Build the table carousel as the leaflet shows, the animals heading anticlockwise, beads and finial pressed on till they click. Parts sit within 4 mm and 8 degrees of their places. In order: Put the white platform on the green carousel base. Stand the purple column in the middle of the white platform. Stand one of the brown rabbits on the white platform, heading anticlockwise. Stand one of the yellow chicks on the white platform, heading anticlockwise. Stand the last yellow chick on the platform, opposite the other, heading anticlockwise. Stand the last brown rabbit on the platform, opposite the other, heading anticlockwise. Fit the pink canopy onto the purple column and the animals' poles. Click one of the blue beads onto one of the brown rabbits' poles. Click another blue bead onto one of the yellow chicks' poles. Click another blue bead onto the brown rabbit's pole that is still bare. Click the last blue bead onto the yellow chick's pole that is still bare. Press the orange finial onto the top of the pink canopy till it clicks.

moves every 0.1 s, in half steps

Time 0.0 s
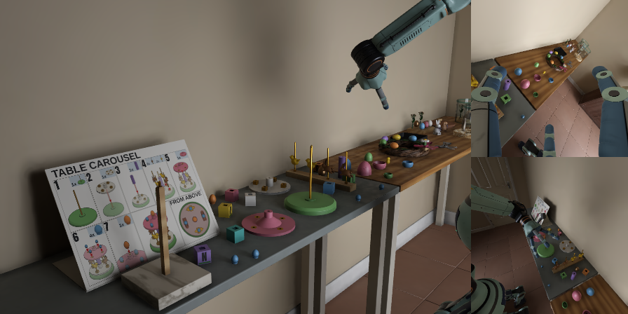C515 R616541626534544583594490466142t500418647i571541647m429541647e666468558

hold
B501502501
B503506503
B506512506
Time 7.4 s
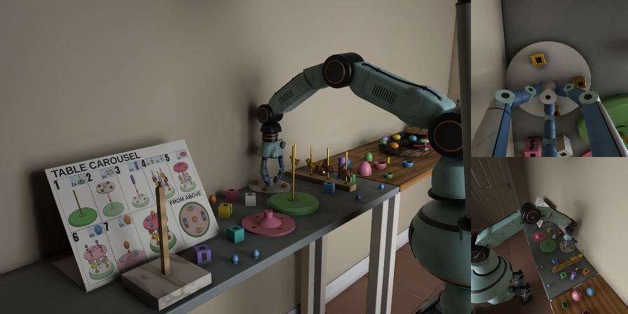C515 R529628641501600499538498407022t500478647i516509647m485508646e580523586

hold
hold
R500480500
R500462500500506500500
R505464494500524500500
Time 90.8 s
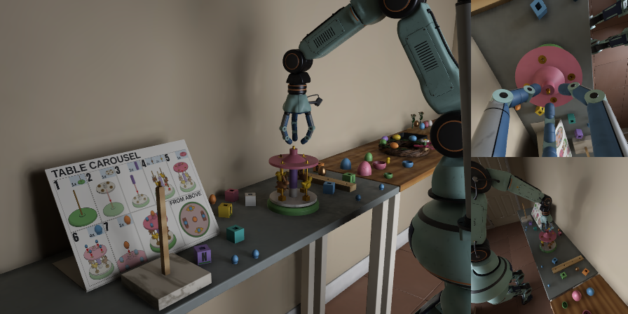C515 R547579595501600501499501400033t500476646i521513646m479512646e607475549

R580496500
R595524504
R597546507
R592558513497500499500
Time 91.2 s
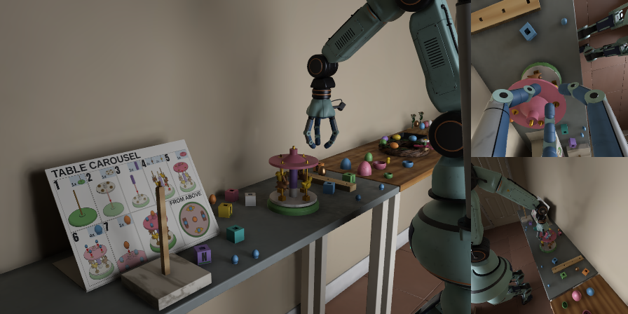C515 R569585596500600500499500400033t500476646i521513646m479512646e616471545

R589564516
R586570515
R582572514
R580576515
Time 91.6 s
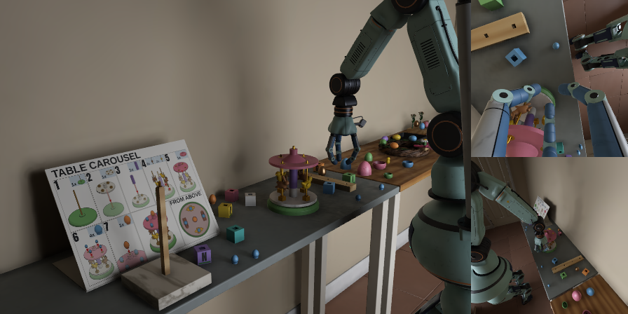C515 R585598598500600499499499400033t500476646i521513646m479512646e617472550

R576574514
R566568511
R557560507
R541544504
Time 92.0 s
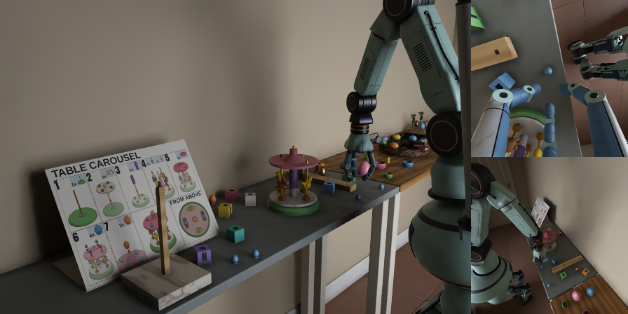C515 R601614601500600498499498400033t500476646i521513646m479512646e615476560

R526532502
R511516501
hold
R500500500
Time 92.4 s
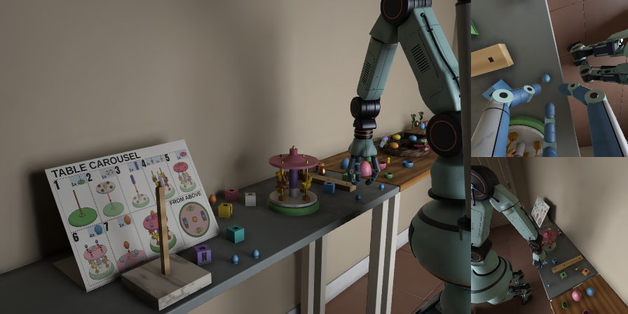C515 R603617601500600499499499400033t500476646i521513646m479512646e615477564

hold
hold
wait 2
R500520506t500501500i499499500m501499500
R500542513t500506498i493496497m507496497
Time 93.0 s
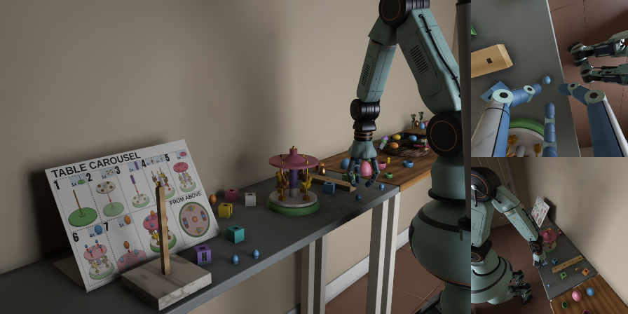C515 R603620602500600499499499400032t500476646i521512646m480512646e614479566

R498552513t500502500i498499500m502499500
R498552507t500506498i493496497m507496497
R501544502t500500501i500500501m500500501
R500534500t500505498i494496498m506496498
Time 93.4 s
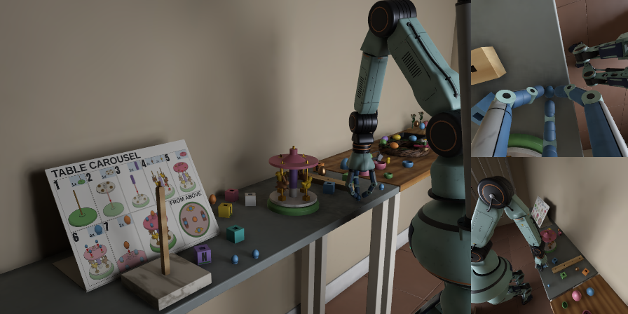C515 R603631603500600499499499400021t500481646i516509645m484509645e610486575

R500520500500500500500t500497501i503502502m496502502
hold
hold
Ri502501501
Rt500504501i497498501m503498501
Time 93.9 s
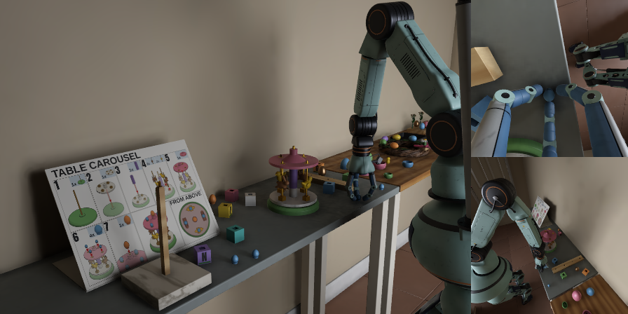C515 R603632603500600498499498400027t500478646i518511646m481511646e609488577

hold
Rt500505500i496497500m504498500
Rt500506500i495497500m505497500
Rt500506500i495497500m505497500
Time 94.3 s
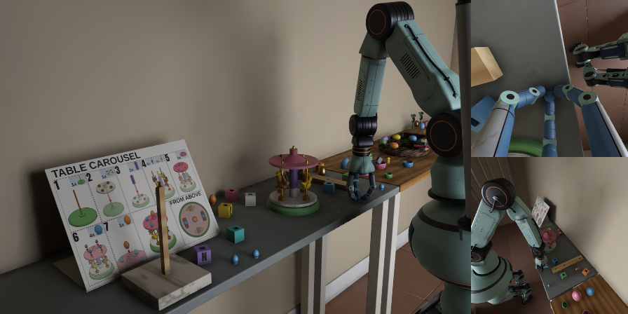C515 R603632603500600498499498400017t500484647i514508647m485509647e609487577

Rt500501499i498499499m502499499
Rt500506496i491495494m509495494
Rt500512493i484491490m516491490
Rt500515492i481489488m519489488
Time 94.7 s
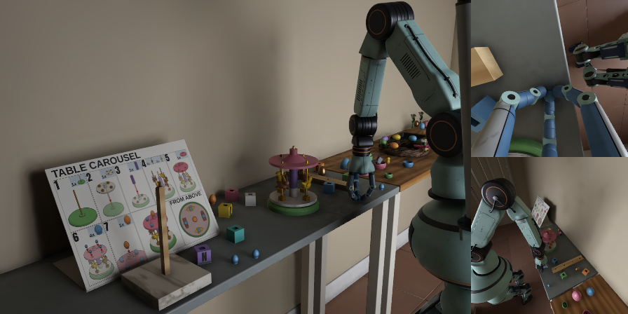C515 R603632603500600498499498400014t500485646i513507646m486508646e609487577

hold
hold
R500480500
R497460499
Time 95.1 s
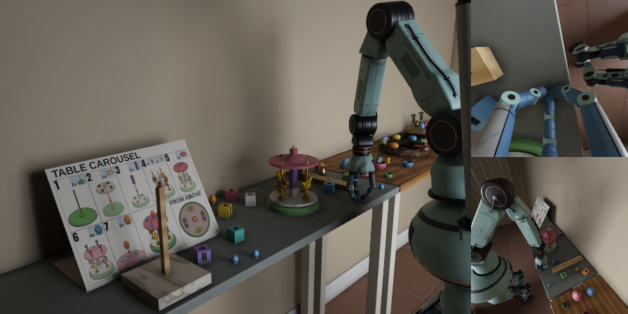C515 R603631603500600498499498400013t500486646i512507646m487507646e609486576

R494442494
R485428486
R469418474
R453412464499498498500
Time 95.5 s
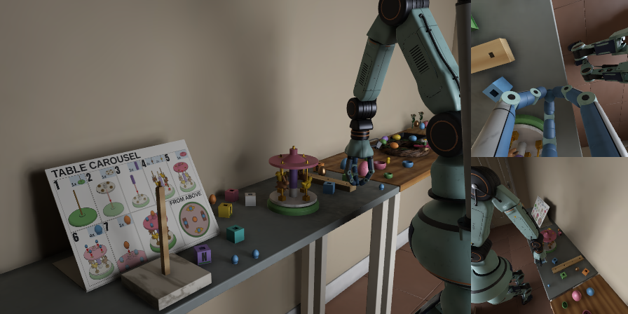C515 R600618601500600499499499400013t500486646i512507646m487507646e614477562

R440416456
R431422453
R422430453
R415436457
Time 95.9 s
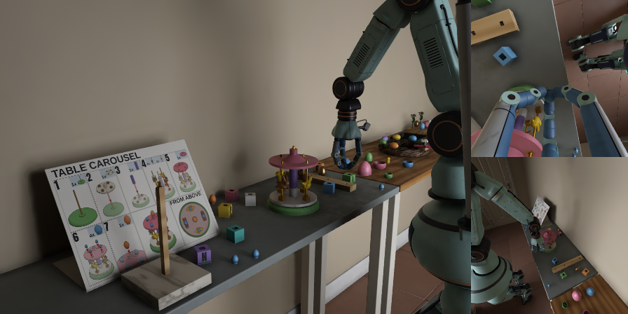C515 R585598591502600500500500400013t500486646i512507646m487507646e618470545

R408444462498498501500
R403450465
R399456473
R395460481499498503500
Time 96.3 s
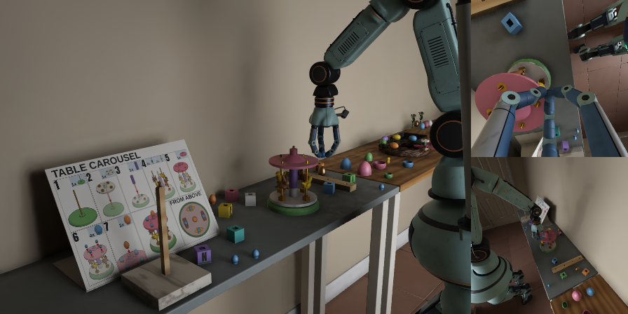C515 R567588584503600500501500400013t500486646i512507646m487507646e616470542

R392466490
R393472500498498501500
R403488512498498501500
R420504519499498503500
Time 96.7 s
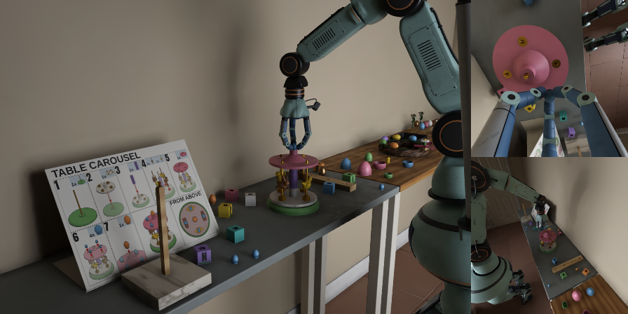C515 R542581583503600500502500400013t500486646i512507646m487507646e605475546

R452520515i483489489m519491488
R483528505
R496520501
hold
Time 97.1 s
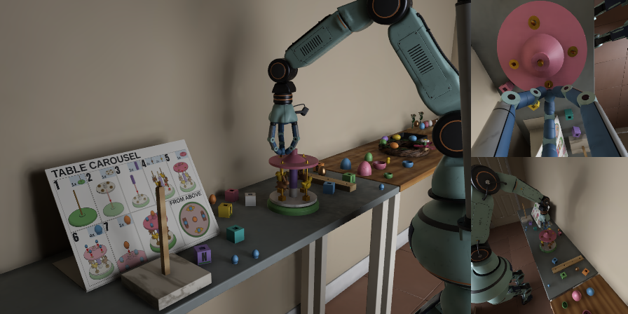C515 R535585585502600499503499400013t500486646i513507646m487507646e599479549

hold
hold
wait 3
R501512502
R501522502
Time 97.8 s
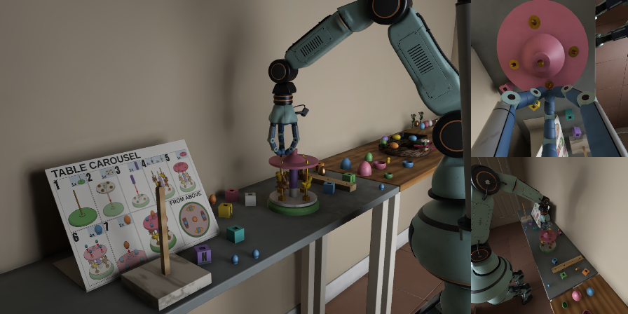C515 R535586585502600500503500400013t500486646i513507646m487507646e598479549

R499524503
R499518503
R501514502
R500512500
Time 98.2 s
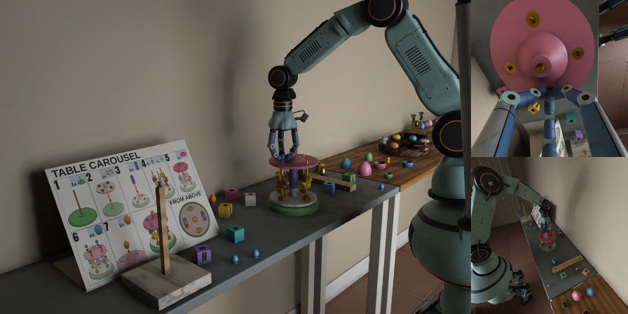C515 R535590586502600499503499400013t500486646i513507646m487507646e597480551

R500508500
hold
hold
hold
Rt500522487i473484479m527485480
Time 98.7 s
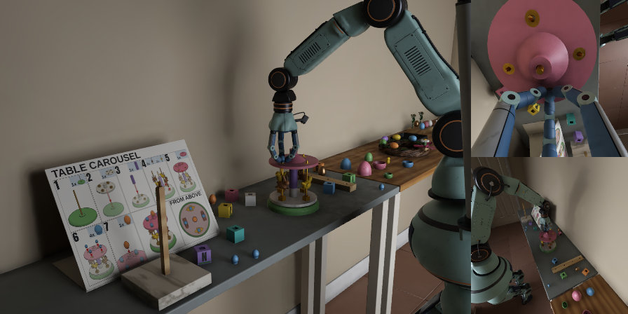C515 R535592586502600499503499400013t500486646i513507646m487507646e596480551

Rt500530480i464480468m536480469
Rt500530479i464479467m536480468
Rm536480467
R500508500
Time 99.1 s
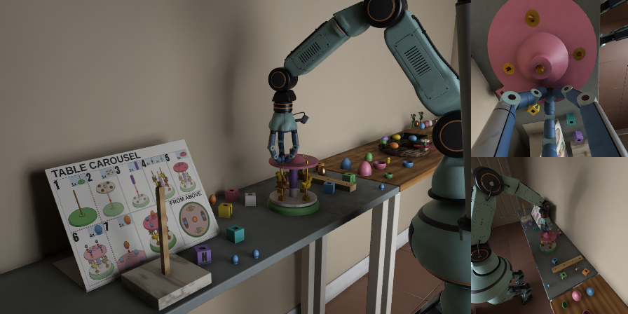C515 R535592586502600500503499400011t500487645i512507646m487507646e596480551

R500514500i465478467
R500518500
R500522500
R500528500
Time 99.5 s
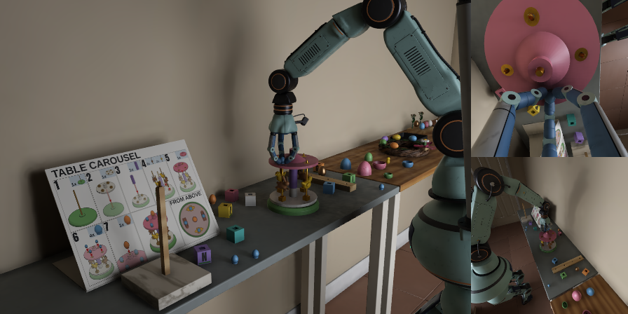C515 R535593586501600500503500400011t500488645i511507645m487507645e596481551

R500530500
R502530499
hold
Rt500526483i467483471m534479470
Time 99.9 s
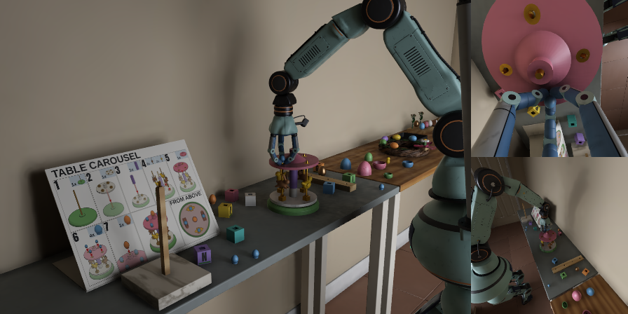C515 R535594586501600500503500400007t500490643i510503643m489508644e595481551

hold
Rt500524484i468485473m532479472
R499514498t500520488i472487479m528482478
R499504498t500517490i475489483m525484482
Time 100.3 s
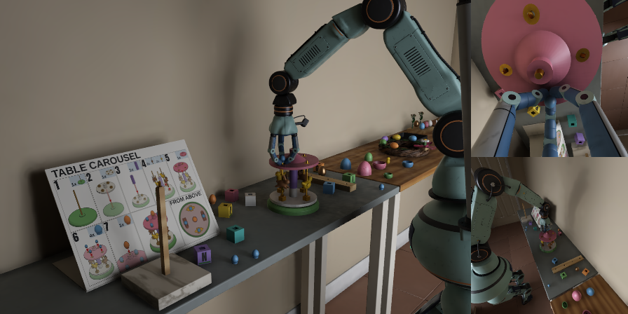C515 R535594586501600500503500400007t500490643i511502643m489508644e595481551

R500500500t500515492i477491486m522485485
Rt500514493i478492487m520485486
Rt500513493i479493487m519486487
Rt500513493i480493488m518486488
Rt500510495i484495491m515489491
Rt500504498i494498497m506496497
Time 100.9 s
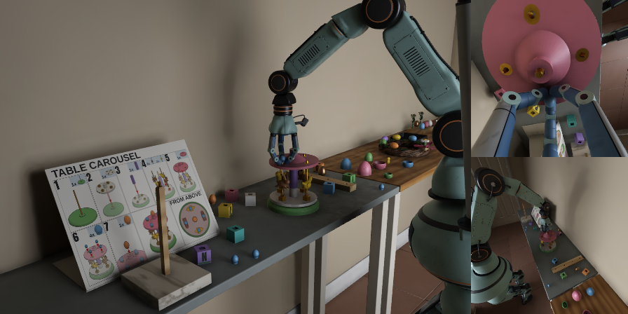C515 R535594586502600500503500400009t500489644i511502644m489509645e595481551

Rt500499500i501500500m499500500
Rt500497500i502501500m498501500
Rt500496500i503502500m497502500
hold
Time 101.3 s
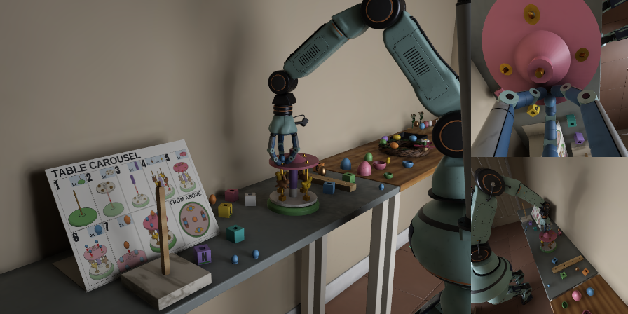C515 R535594586502600500503499400014t500486644i514504644m487510645e595481551

hold
Rm498501500
Rt500498501i502501501
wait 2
R499490498t500497501i503502501
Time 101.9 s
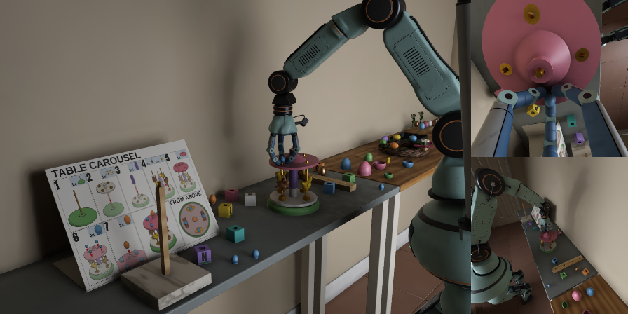C515 R535594586502600500503500400016t500485644i514504644m485511645e595481551

R499476498
R499468498t500499500m501499500
R500470500t500499501i501503501m499499501
R498480501t500498501i501503501m498499501
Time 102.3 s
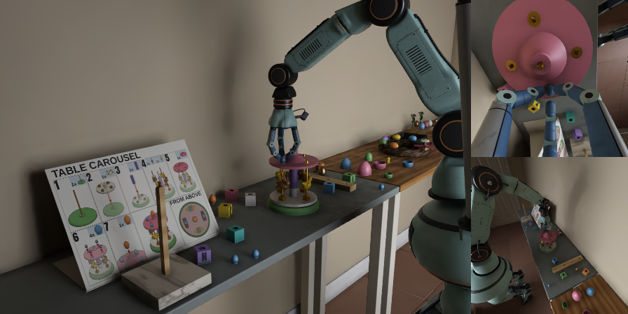C515 R535588586502600500503500400020t500483645i517506645m485511645e598479550

Rt500497501i501503501
Ri501503501m498500501
Rt500498501
Rt500503501i496499501m503498501
Ri496498500
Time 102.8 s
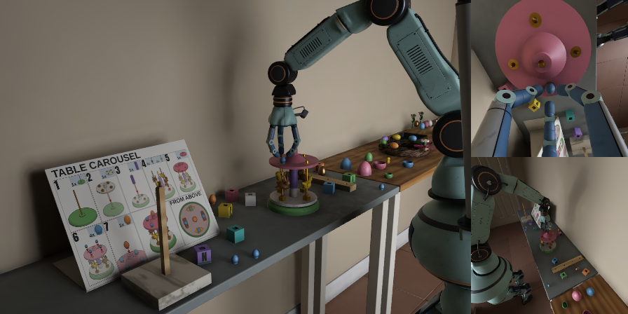C515 R535587586502600500503499400024t500480647i518510647m483510647e598479550

Rt500505500i495497500m505497500
Rt500505500i495497500m505497500
Rt500505500i495497500m505497500
Rt500505500i495497500m505497500
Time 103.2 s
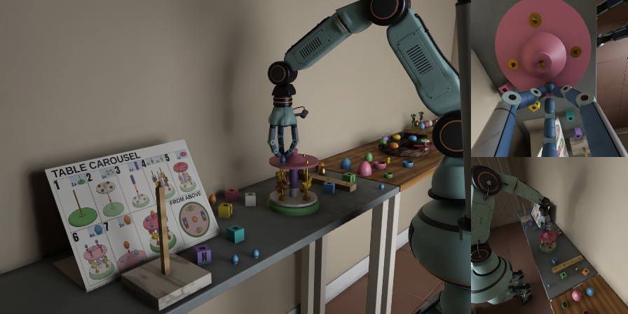C515 R535587586502600500503499400011t500487647i512506647m489507647e598479550

Rt500505500i494497500m505497500
Rt500505500i495497500m505497500
Rt500505500i495497499m505497499
Rt500503498i495497497m505497497
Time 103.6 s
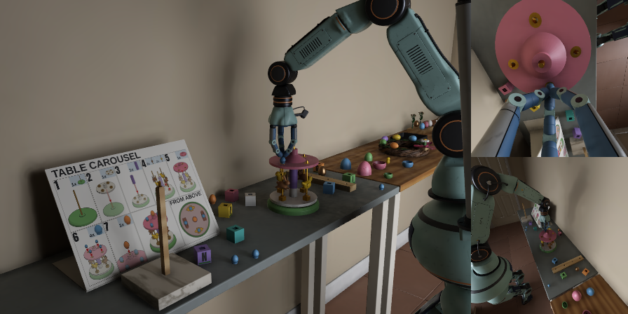C515 R535587586502600500503499400001t500491647i507504648m493504648e598479550

Rt500508496i488493493m511493493
Rt500505497i493496496m507496496
Rt500504498
hold
R500506500
R500514500
R500518500m506497497
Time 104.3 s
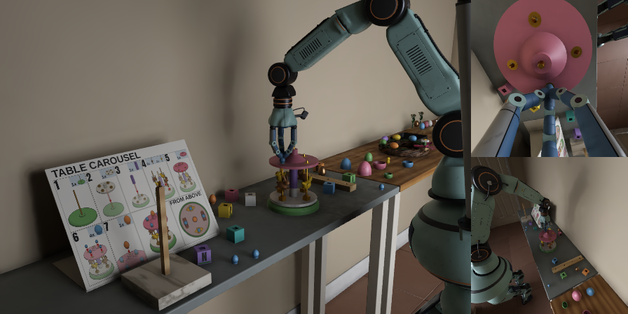C515 R535588586501600500503500400000t500492647i506503647m494503647e597479550

R502520499t500507497i491495495m509495495
R502524499
R502530499
R500532500
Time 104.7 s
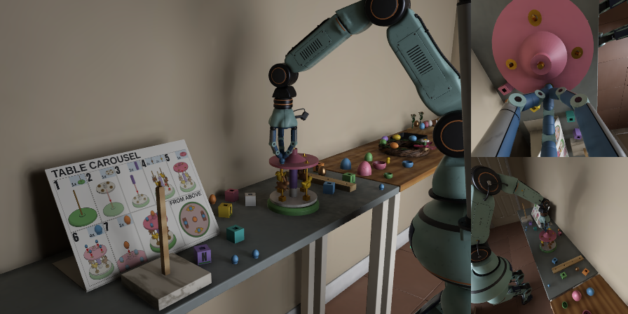C515 R535589586501600500503500400000t500493647i506502646m493502647e597479550

hold
hold
R501532502
R501534502
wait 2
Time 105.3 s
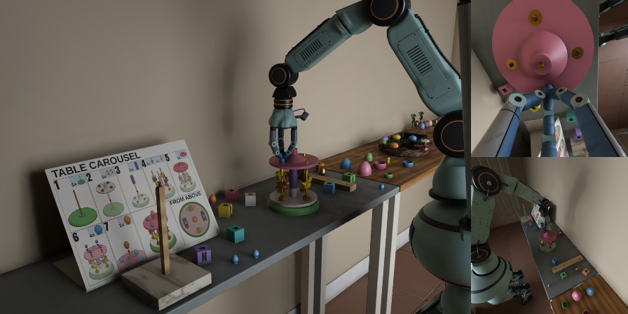C515 R535589586501600500503500400000t500492647i506502646m493502646e597480550

R500514500t500505498i493497497m508497497
R500494500t500497499i501502499m500502499
R503472501499502498500t500489500i510506500m491506500
R511454503t500485500i513508500m487508500
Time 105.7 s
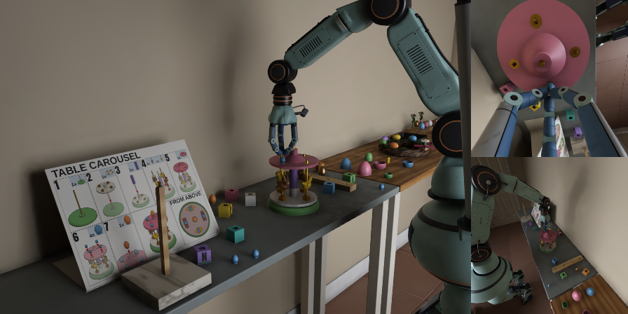C515 R535585586502600500502500400010t500486646i511506646m489506646e599479549

R544460513502506499500
R575478525503510501500t500495500
R594502533503510501500i502502500
R602520539504508499500
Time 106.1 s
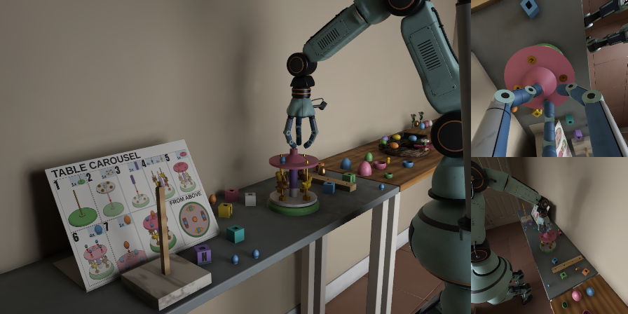C515 R549581591501600501496501400028t500478646i519511646m481510647e609473547

R605532540504508499500
R603538541502508499500
R601542540502510499500
R599544540504512499500
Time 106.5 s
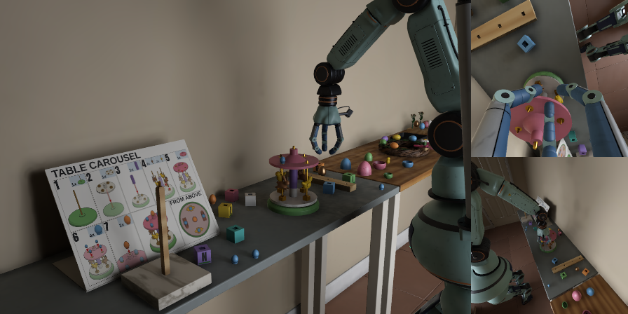C515 R575590600500600502488502401028t500478646i519511646m481511647e615471547

R599548542506512498500
R597550543506514498500
R597550543506518498500
R595550541506520500500
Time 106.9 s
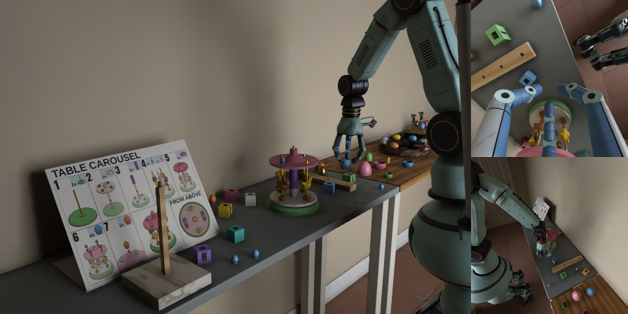C515 R596601609501600505477505403028t500478646i519511646m481511647e618472553

R595552543507522502500
R597554543506524500500
R595552543506524500500
R595552543509522501500
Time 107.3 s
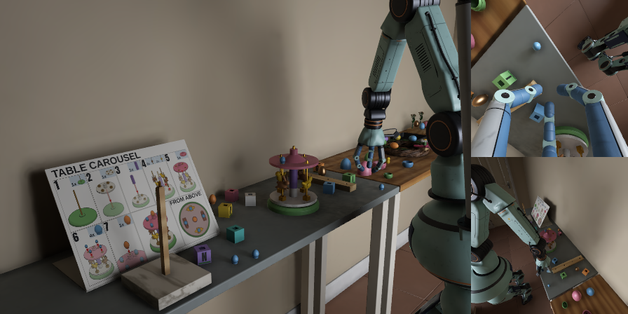C515 R614611617500600509462508408028t500478646i519511646m481511647e621476564

R586548540507518502500
R575540533504516501500
R554530525504512499500
R535522516504508499500
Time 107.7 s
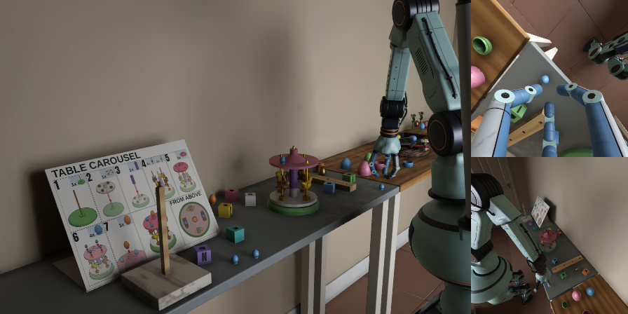C515 R631620625500599513450511414028t500478646i519511646m481511647e626481575

R517512507
hold
R499502498
R499502498
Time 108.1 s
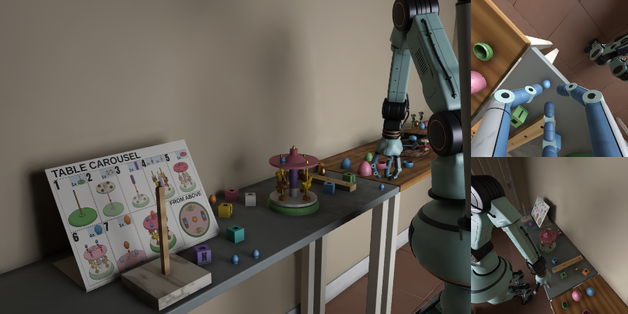C515 R632621625500599513449511414028t500478646i519511646m481511647e627482577

hold
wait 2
R498506507494506502500
R496512514488514502500
R493518519484520501500
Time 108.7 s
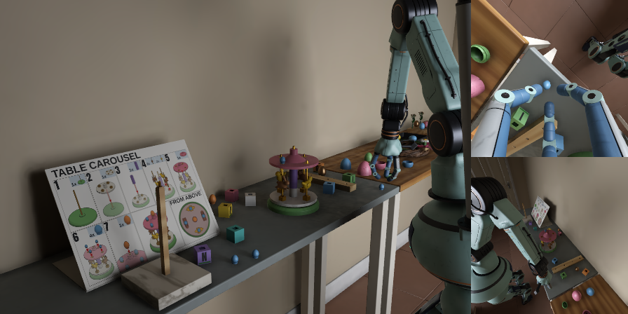C515 R632622626500599510447509416028t500478646i519511646m481511647e627484580

R492524521482520502500
R496530514485516500500
R499532504492508500500
R498530501
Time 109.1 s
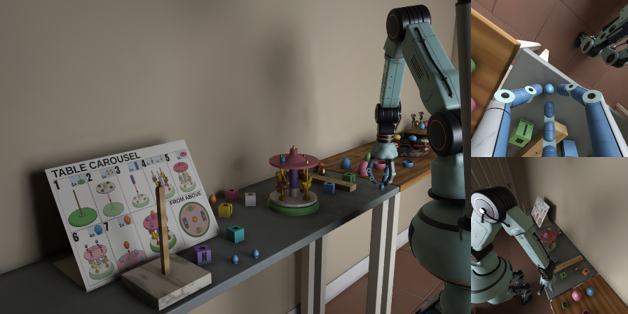C515 R631629629500600498436499423028t500478646i519511646m481511647e626490588

R500528500500502500500
R500516500
hold
R500500500
hold
